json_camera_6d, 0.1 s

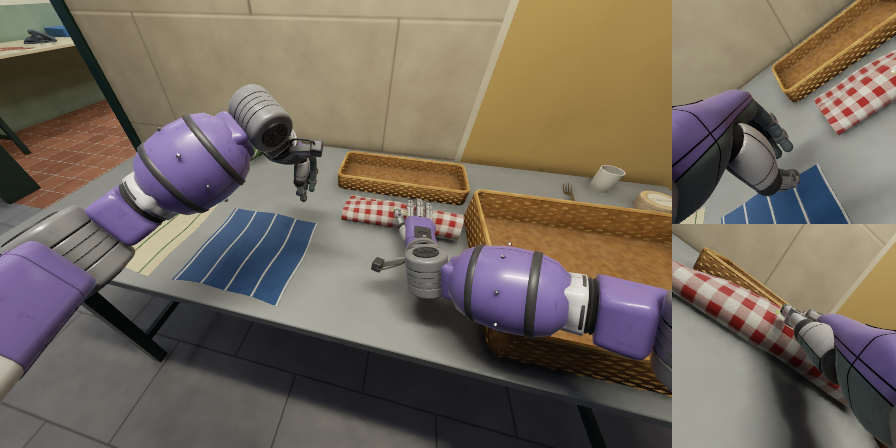R 182 44 646, 12 33 94, 21 -93 30, 30, tips 55 104 74, 27 144 96, 4 153 102, -18 145 97. L -66 -74 573, 0 73 68, -25 66 -71, 22, tips 15 -28 124, 21 -65 126, 4 -65 125, -12 -66 122. Base. Head 14 43. Camera 471, 0 -73 -68
{"right": {"position": [0.182, 0.044, 0.646], "rotation": [-0.969, -0.164, 0.185, 0.214, -0.929, 0.301], "gripper": 0.030, "thumb": [0.055, 0.104, 0.074], "index": [0.027, 0.144, 0.096], "middle": [0.004, 0.153, 0.102], "ring": [-0.018, 0.145, 0.097]}, "left": {"position": [-0.066, -0.074, 0.573], "rotation": [0.969, 0.166, -0.184, -0.248, 0.662, -0.708], "gripper": 0.022, "thumb": [0.015, -0.028, 0.124], "index": [0.021, -0.065, 0.126], "middle": [0.004, -0.065, 0.125], "ring": [-0.012, -0.066, 0.122]}, "base": [0.000, 0.000, 0.000], "head": [0.251, 0.752]}

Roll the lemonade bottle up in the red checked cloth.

{"right": {"position": [0.186, 0.035, 0.655], "rotation": [-0.969, -0.164, 0.184, 0.215, -0.928, 0.303], "gripper": 0.029, "thumb": [0.055, 0.104, 0.074], "index": [0.027, 0.143, 0.097], "middle": [0.004, 0.153, 0.102], "ring": [-0.018, 0.145, 0.098]}, "left": {"position": [-0.066, -0.074, 0.573], "rotation": [0.969, 0.166, -0.184, -0.248, 0.661, -0.708], "gripper": 0.023, "thumb": [0.015, -0.027, 0.124], "index": [0.021, -0.065, 0.126], "middle": [0.004, -0.066, 0.126], "ring": [-0.012, -0.065, 0.121]}, "base": [0.000, 0.000, 0.000], "head": [0.251, 0.751]}
